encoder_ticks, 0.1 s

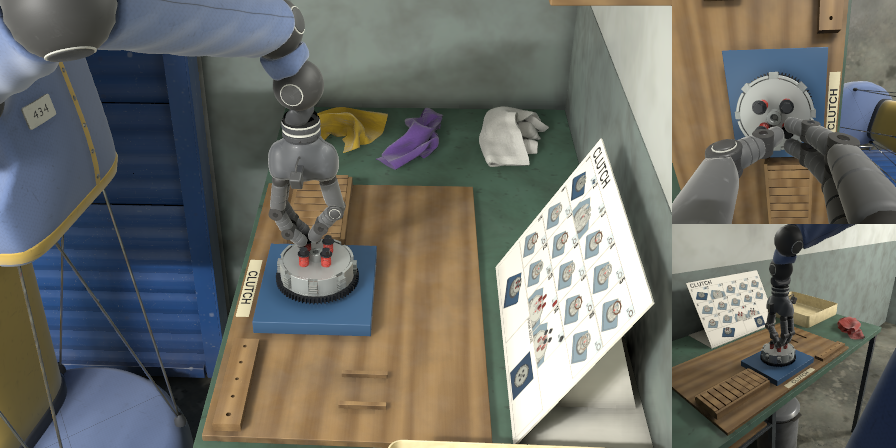R joints 127 27 -121 121 -62 20 -5, 638 -85 928, 1 0 -100, -100 -10 -1, 0, tips 0 -11 177, 15 10 179, -15 11 178. Torso joints 554. Base. Camera 1049 -1318 1805, -23 80 -56, 96 26 -3
3491,2355,670,3429,1338,2280,1992,0,0,-11,177,15,10,179,-15,11,178,554,0,0,2048

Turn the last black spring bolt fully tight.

3491,2356,670,3429,1338,2280,1993,0,0,-2,173,15,2,175,-15,4,175,554,0,0,2048
